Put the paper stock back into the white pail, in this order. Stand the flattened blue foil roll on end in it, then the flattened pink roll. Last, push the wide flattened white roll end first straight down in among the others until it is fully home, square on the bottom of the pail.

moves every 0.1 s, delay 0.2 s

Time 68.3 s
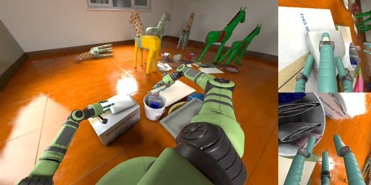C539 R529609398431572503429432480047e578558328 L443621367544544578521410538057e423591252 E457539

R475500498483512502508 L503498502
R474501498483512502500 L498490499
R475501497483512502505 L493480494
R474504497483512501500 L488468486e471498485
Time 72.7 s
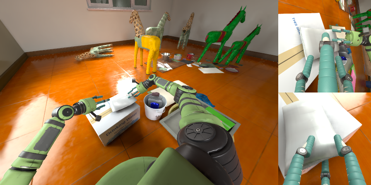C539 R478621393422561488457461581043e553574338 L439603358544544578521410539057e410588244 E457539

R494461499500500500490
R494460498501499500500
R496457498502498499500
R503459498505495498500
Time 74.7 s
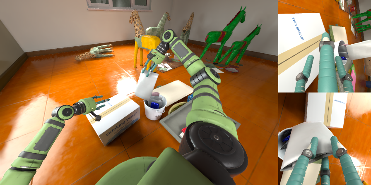C539 R508568387450586493413451505030e566550336 L439603358544544578521410538057e410588244 E457539

R527506496514485494500
R526508497513486494500
R524508497511487494500
R519506498509490495500
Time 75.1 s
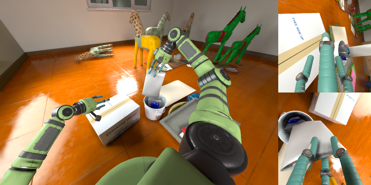C539 R519568385458591500411459479030e573549332 L439603358544544578521410539057e410588244 E457539

R513504498506493497500
R506502499
hold
hold
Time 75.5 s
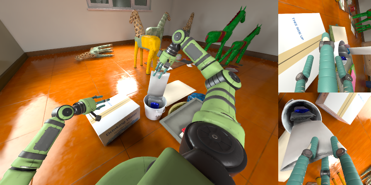C539 R525570385463593505413467464030e579549328 L439603358544544578521410539057e410588244 E457539

R497500500500502497500
R495502501501503494500
R494508501501503493500
R495516500500502495500
R497524500
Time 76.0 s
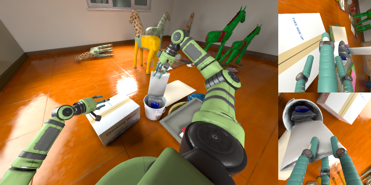C539 R525571385466594506411470466030e578549329 L439603358544544578521410539057e410588244 E457539

R499528500500501499500
R500526500
R500522501
R501514506
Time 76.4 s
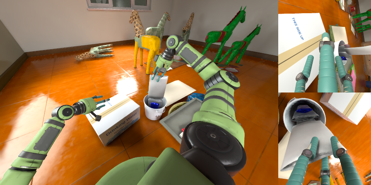C539 R523578385470595507409474467030e579550328 L439603358544544578521410539057e410588244 E457539

R502508511
R503504515
R503503515
R502502511
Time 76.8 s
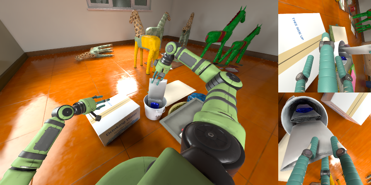C539 R524585387470595507409474468030e579551328 L439603358544544578521410539057e410588244 E457539

R500501504
R499501495
R498503488
R497506480
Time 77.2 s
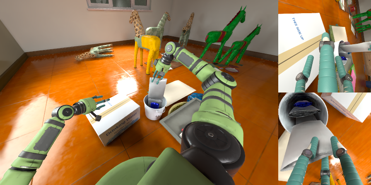C539 R524586391470595507409474468030e577551330 L439603358544544578521410539057e410588244 E457539

R496508475
R496508475
R496506479
R498504488
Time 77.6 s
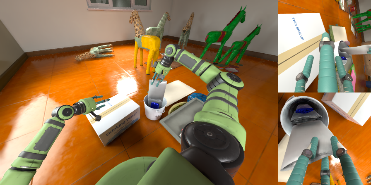C539 R523587384471595508409475468030e581550326 L439603358544544578521410539057e410588244 E457539

hold
R501505503
R501510508
R502519513
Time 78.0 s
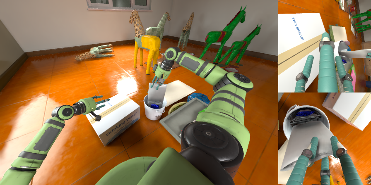C539 R522589379471595508409474468030e584549323 L439603358544544578521410539057e410588244 E457539

R502527515
R502535512
R501542506
R500545502
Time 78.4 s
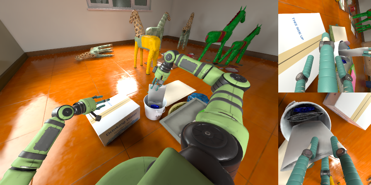C539 R523595383470595507409474468030e583550325 L439603358544544578521410539057e410588244 E457539

R500545500
R500540500
R500534500
R500526500
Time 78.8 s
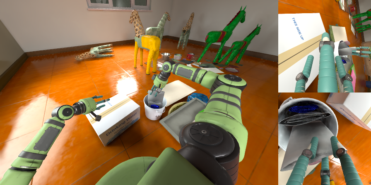C539 R523611385471595507409474467030e582552325 L439603358544544578521410539057e410588244 E457539

R500521500
R500517500
R500516500
R500513500
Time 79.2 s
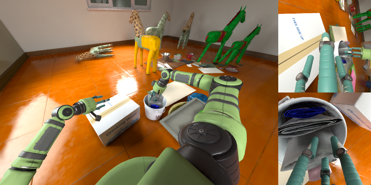C539 R523622385470595507409474467030e581554326 L439603358544544578521410539057e410588244 E457539

R500509500
R500507499
R500507499499500500510 L500501500
hold
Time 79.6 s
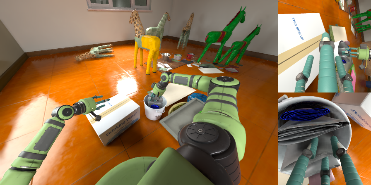C539 R523626385470595508409474467030e581555327 L439603359544544579521410538057e410588245 E457539

hold
hold
hold
hold
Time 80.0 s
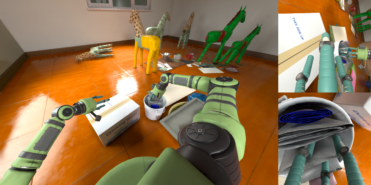C539 R523628385470595507409474468040e581555327 L439603358544544578521410539057e410588244 E457539

hold
hold
hold
hold
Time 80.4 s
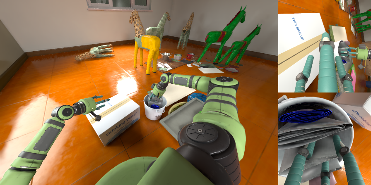C539 R523628385470595507409474468040e581555327 L439603358544544578521410539057e410588244 E457539

hold
hold
hold
hold
